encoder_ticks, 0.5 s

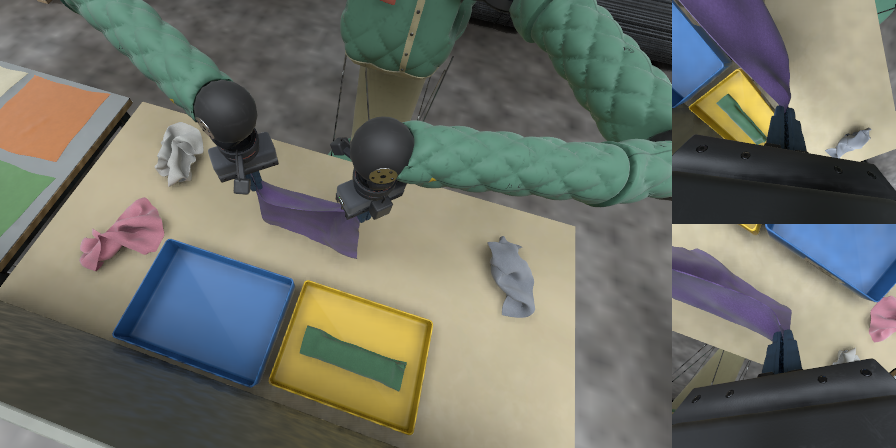R joints 104 45 -102 112 98 -84 -156, 718 -164 279, 0 0 -100, 66 -75 0, 2. L joints 90 37 -83 110 92 -96 -63, 719 75 296, 0 0 -100, -70 71 0, 2. Torso joints 718. Base. Camera 988 84 847, -39 -9 -92, -31 95 4
3232,2563,885,3327,3162,1088,278,2,3075,2469,1101,3296,3096,951,1336,2,718,0,0,2048

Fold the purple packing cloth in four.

3204,2586,865,3397,3114,1125,327,0,3041,2489,1083,3365,3063,978,1381,0,720,0,0,2048
